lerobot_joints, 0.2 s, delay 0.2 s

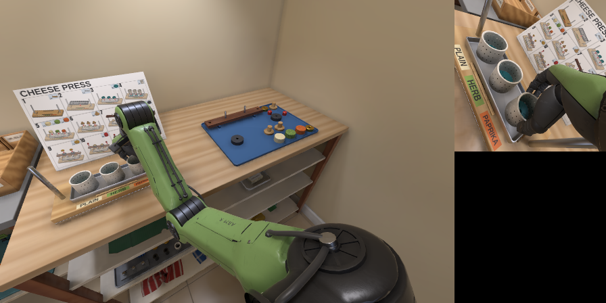R joints 50 -11 91 -105 -22, 643 -62 945, 5 -10 -99, 90 43 0, 57, tips 15 10 125, 24 82 126, 6 83 126, -10 43 56. Torso joints 588. Base. Head -38 41. Camera 117 -52 1352, 59 -46 -66, -61 -79 0
{"j1.pos": 50.0, "j2.pos": -10.8, "j3.pos": 90.8, "j4.pos": -104.5, "j5.pos": -21.8, "grip.pos": 60, "thumb_x.pos": 15.4, "thumb_y.pos": 10.3, "thumb_z.pos": 124.5, "index_x.pos": 23.9, "index_y.pos": 82.3, "index_z.pos": 125.5, "middle_x.pos": 5.7, "middle_y.pos": 83.0, "middle_z.pos": 125.7, "ring_x.pos": -9.8, "ring_y.pos": 42.7, "ring_z.pos": 55.6, "t1.pos": 588.4, "forward.pos": 0.0, "left.pos": 0.0, "turn_left.pos": 0.0, "pan.pos": -37.9, "tilt.pos": 41.3}

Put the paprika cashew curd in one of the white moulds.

{"j1.pos": 50.8, "j2.pos": -10.8, "j3.pos": 90.8, "j4.pos": -105.2, "j5.pos": -21.7, "grip.pos": 66, "thumb_x.pos": 15.4, "thumb_y.pos": 8.4, "thumb_z.pos": 124.5, "index_x.pos": 23.9, "index_y.pos": 85.3, "index_z.pos": 125.5, "middle_x.pos": 5.7, "middle_y.pos": 85.6, "middle_z.pos": 125.7, "ring_x.pos": -9.8, "ring_y.pos": 40.3, "ring_z.pos": 64.3, "t1.pos": 588.5, "forward.pos": 0.0, "left.pos": 0.0, "turn_left.pos": 0.0, "pan.pos": -37.7, "tilt.pos": 41.3}
